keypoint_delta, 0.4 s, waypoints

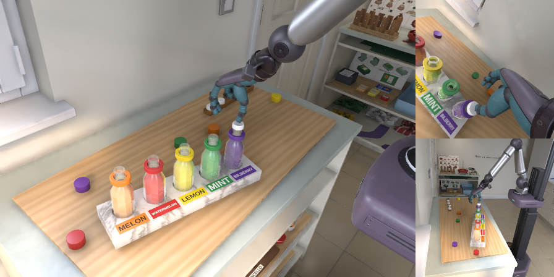R 83 455 716, 2 100 -1, -81 2 58, 50, tips 15 13 125, 24 78 126, 6 79 126, -10 40 66, -22 40 59. Base. Camera 1491, 4 60 80, 100 -7 0

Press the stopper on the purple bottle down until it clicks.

R507482516492501507500498501t501505501i500499500r500500499l500500500 B500500500
